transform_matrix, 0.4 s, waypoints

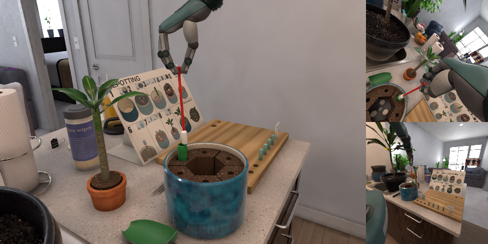R 419 487 1263, 0 0 -100, 61 79 0, 4, tips 15 36 124, 24 54 125, 6 56 125. Base. Camera -84 759 1358, 82 -45 -36, -49 -87 -3
matrix: -0.790 0.613 0.000 0.419 0.613 0.790 -0.002 0.487 -0.001 -0.002 -1.000 1.263; gripper: 0.004; thumb: 0.015 0.036 0.124; index: 0.024 0.054 0.125; middle: 0.006 0.056 0.125
base: 0.000 0.000 0.000

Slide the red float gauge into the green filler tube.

matrix: -0.791 0.612 -0.001 0.419 0.612 0.791 -0.001 0.487 0.000 -0.002 -1.000 1.263; gripper: 0.000; thumb: 0.015 0.041 0.123; index: 0.023 0.051 0.124; middle: 0.006 0.053 0.124
